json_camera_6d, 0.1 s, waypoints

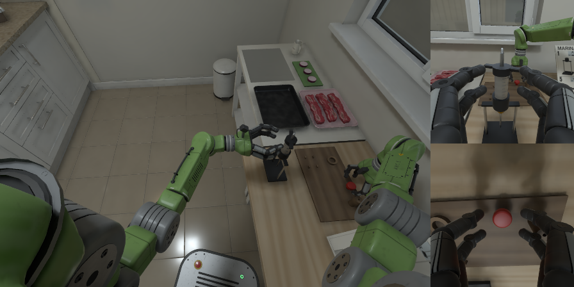R 572 163 802, 0 57 82, 5 82 -56, 54, tips 19 -35 147, 18 36 147, -18 35 147, -18 -35 147. L 215 -9 696, 100 -5 3, 6 82 -57, 50, tips 18 33 147, 18 -33 146, -18 -33 146, -18 33 146. Base. Camera 812, 0 -57 -82
{"right": {"position": [0.572, 0.163, 0.802], "rotation": [0.999, -0.041, 0.032, 0.051, 0.824, -0.565], "gripper": 0.054, "thumb": [0.019, -0.035, 0.147], "index": [0.018, 0.036, 0.147], "middle": [-0.018, 0.035, 0.147], "ring": [-0.018, -0.035, 0.147]}, "left": {"position": [0.215, -0.009, 0.696], "rotation": [-0.003, -0.566, -0.824, 0.056, 0.823, -0.565], "gripper": 0.050, "thumb": [0.018, 0.033, 0.147], "index": [0.018, -0.033, 0.146], "middle": [-0.018, -0.033, 0.146], "ring": [-0.018, 0.033, 0.146]}, "base": [0.000, 0.000, 0.000]}

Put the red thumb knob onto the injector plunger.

{"right": {"position": [0.572, 0.176, 0.821], "rotation": [0.999, -0.041, 0.031, 0.052, 0.825, -0.563], "gripper": 0.016, "thumb": [0.019, -0.014, 0.147], "index": [0.018, 0.015, 0.147], "middle": [-0.018, 0.015, 0.147], "ring": [-0.018, -0.016, 0.147]}, "left": {"position": [0.215, -0.008, 0.696], "rotation": [-0.011, -0.566, -0.824, 0.065, 0.822, -0.566], "gripper": 0.050, "thumb": [0.018, 0.033, 0.147], "index": [0.018, -0.033, 0.146], "middle": [-0.018, -0.033, 0.146], "ring": [-0.018, 0.033, 0.146]}, "base": [0.000, 0.000, 0.001]}
